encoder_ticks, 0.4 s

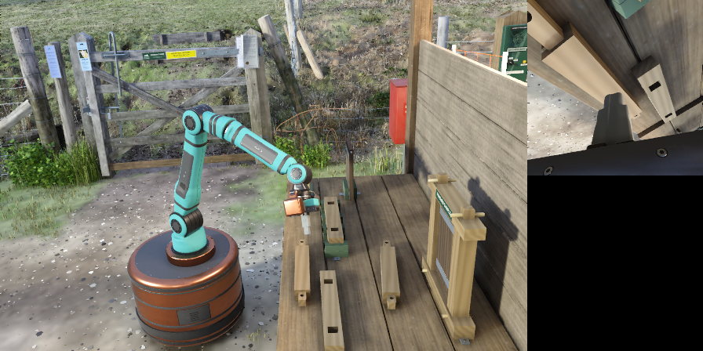R joints 7 15 98 -31 49 94, 847 -181 138, 30 -43 -85, 95 16 26, 0. Base. Camera 1536 -1553 1011, -49 78 -38, 86 50 -8
2126,2219,3160,1698,2605,3121,0,0,0,2048

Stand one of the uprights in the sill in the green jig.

2126,2219,3160,1698,2606,3113,0,0,0,2048
